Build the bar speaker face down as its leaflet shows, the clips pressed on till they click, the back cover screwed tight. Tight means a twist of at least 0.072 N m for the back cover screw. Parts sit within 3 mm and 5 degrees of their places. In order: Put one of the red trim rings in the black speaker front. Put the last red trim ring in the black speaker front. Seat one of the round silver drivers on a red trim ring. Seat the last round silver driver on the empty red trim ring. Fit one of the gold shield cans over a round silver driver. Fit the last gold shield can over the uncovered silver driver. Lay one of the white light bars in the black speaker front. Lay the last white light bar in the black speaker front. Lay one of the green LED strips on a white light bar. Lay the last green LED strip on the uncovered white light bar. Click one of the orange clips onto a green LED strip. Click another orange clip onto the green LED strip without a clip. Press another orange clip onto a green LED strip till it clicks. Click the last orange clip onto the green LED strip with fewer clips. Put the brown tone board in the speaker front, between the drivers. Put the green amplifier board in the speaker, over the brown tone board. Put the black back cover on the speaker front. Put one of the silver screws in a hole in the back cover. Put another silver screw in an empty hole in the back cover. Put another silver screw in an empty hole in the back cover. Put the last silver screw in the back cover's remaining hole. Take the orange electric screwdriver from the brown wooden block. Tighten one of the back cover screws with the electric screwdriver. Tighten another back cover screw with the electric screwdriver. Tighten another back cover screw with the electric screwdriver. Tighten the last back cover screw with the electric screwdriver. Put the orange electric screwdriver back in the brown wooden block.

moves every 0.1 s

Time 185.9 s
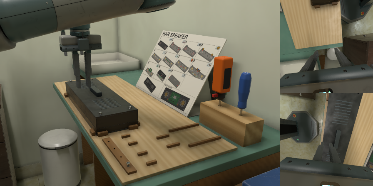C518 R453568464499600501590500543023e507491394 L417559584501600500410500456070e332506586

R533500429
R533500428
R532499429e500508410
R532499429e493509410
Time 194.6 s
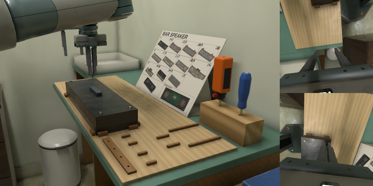C518 R449573530501600500590500543008e480497452 L417559584501600500410500456070e333506586

hold
hold
hold
R499501498
R498503499501500501500
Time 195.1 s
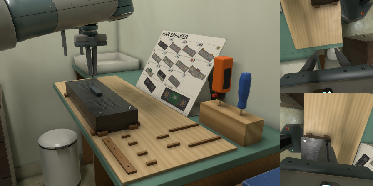C518 R449573530501600500590500543008e480497452 L417559584501600500410500456070e333506586

R498506499
R499507499
R500508498
R500508498500500500500
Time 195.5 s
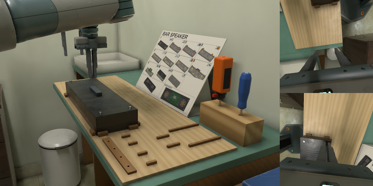C518 R448576530500600500590500543008e481499451 L417559584501600500410500456070e333506586

hold
hold
hold
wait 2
R500500499500500500510
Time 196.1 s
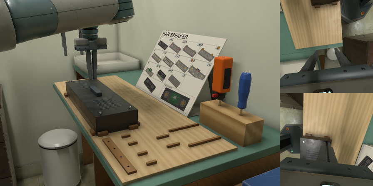C518 R448576530500600500590500543008e481500452 L417559584501600500410500456070e333506586

R500500499500500500505
hold
hold
R499499498
hold
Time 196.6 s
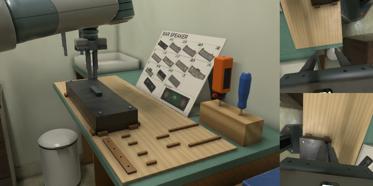C518 R448577530500600500590500543013e481500452 L417559584501600500410500456070e333506586

hold
hold
R500483499
R503468497
R517461486
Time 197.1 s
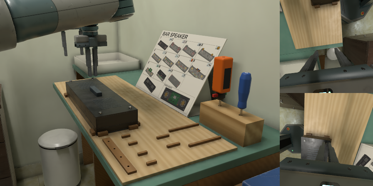C518 R449571530500600500590500543013e481498451 L417559584501600500410500456070e333506586

R534465473
R548472462
R555475457500500501540
R557477455500500501540
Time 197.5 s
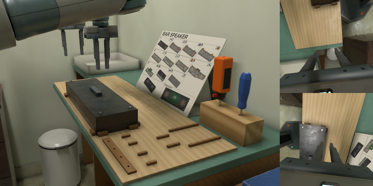C518 R466561517499600501590500543053e492492435 L417559584501600500410500457070e333506586

R557478455500500500530
R557478455
R558478454e522490451
R558479454
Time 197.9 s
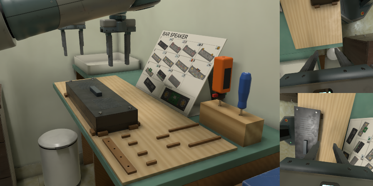C518 R482555505500600501590500543058e498490423 L417559584501600500410500456070e332506586

R558479454
R558479454
R558478454
R558478455
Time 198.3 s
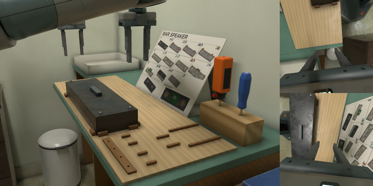C518 R500549491499600501590500543058e503487407 L417559584501600500410500456070e332506586

R557479454
R558479455
R558479454
R558478454e503494471
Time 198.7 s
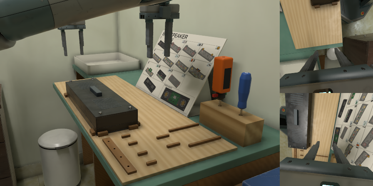C518 R518543477499600501590500543058e506487394 L417559584501600500410500456070e332506586

R558478454e502494474
R557478454e501494478
R558479454e501495483
R558481454
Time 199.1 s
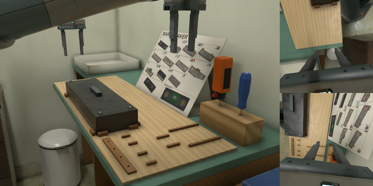C518 R537536463499600501590501543058e506485385 L417559584501600500410500456070e332506586

R558485454499500499500
R557491455
R554496457
R546500463
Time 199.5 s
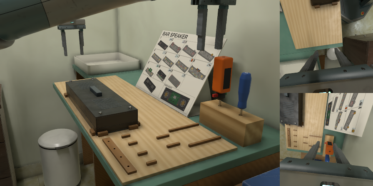C518 R555533449499600500590501543058e506484382 L417559584501600500410500456070e332506586

R535502471
R522502482
hold
hold
